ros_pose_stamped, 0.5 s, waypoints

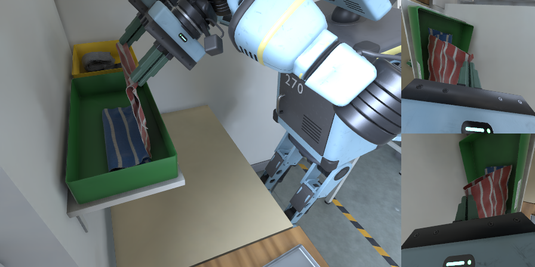R 620 -91 1341, 75 0 -66, -66 1 -75, 2. L 623 99 1340, 75 0 -66, 66 0 75, 2. Base. Camera 669 521 1553, -29 -71 -65, -93 36 1
right_pose: {position: {x: 0.6198, y: -0.0914, z: 1.3412}, orientation: {x: -0.643, y: 0.647, z: -0.289, w: 0.291}}
right_gripper: {position: 0.0023}
left_pose: {position: {x: 0.6232, y: 0.0987, z: 1.3397}, orientation: {x: 0.644, y: 0.646, z: 0.290, w: 0.290}}
left_gripper: {position: 0.0021}
base: {forward: 0.0000, left: 0.0000, turn_left: 0.000}

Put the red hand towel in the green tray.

right_pose: {position: {x: 0.7291, y: -0.0912, z: 1.2311}, orientation: {x: -0.663, y: 0.668, z: -0.235, w: 0.243}}
right_gripper: {position: 0.0004}
left_pose: {position: {x: 0.7329, y: 0.0982, z: 1.2323}, orientation: {x: 0.665, y: 0.665, z: 0.241, w: 0.241}}
left_gripper: {position: 0.0014}
base: {forward: 0.0000, left: -0.0002, turn_left: 0.000}
